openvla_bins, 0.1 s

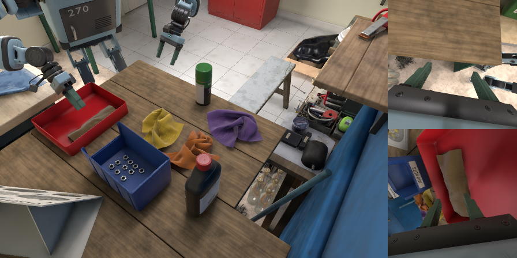R -424 -87 963, 53 79 30, -59 9 80, 49. L -136 -338 1246, -37 86 35, -73 -50 46, 88. Base. Camera 750, -1 -66 -75

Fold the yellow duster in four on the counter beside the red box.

128 125 125 133 123 132 114 128 128 128 128 128 128 203 128 128 128
